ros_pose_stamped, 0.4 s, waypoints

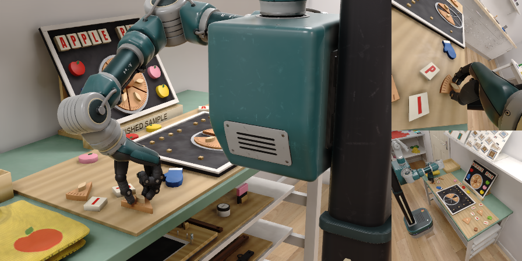R 352 15 36, -2 -1 -100, -30 -95 2, 23, tips 15 28 124, 24 65 125, 6 65 125, -10 40 66, -22 39 60. Base. Camera -309 731 480, 56 -77 -30, -81 -58 -2
pose: {position: {x: 0.3524, y: 0.0151, z: 0.0363}, orientation: {x: 0.988, y: -0.153, z: -0.010, w: 0.008}}
gripper: {position: 0.0226}
thumb: {thumb_x: 0.0150, thumb_y: 0.0278, thumb_z: 0.1242}
index: {index_x: 0.0238, index_y: 0.0654, index_z: 0.1252}
middle: {middle_x: 0.0065, middle_y: 0.0655, middle_z: 0.1249}
ring: {ring_x: -0.0102, ring_y: 0.0405, ring_z: 0.0661}
little: {little_x: -0.0216, little_y: 0.0386, little_z: 0.0599}
base: {forward: 0.0000, left: 0.0000, turn_left: 0.000}

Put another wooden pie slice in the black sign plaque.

pose: {position: {x: 0.3522, y: 0.0141, z: 0.0343}, orientation: {x: 0.988, y: -0.153, z: -0.009, w: 0.008}}
gripper: {position: 0.0221}
thumb: {thumb_x: 0.0152, thumb_y: 0.0281, thumb_z: 0.1242}
index: {index_x: 0.0238, index_y: 0.0656, index_z: 0.1251}
middle: {middle_x: 0.0056, middle_y: 0.0650, middle_z: 0.1249}
ring: {ring_x: -0.0102, ring_y: 0.0405, ring_z: 0.0662}
little: {little_x: -0.0211, little_y: 0.0391, little_z: 0.0595}
base: {forward: 0.0001, left: 0.0001, turn_left: 0.000}
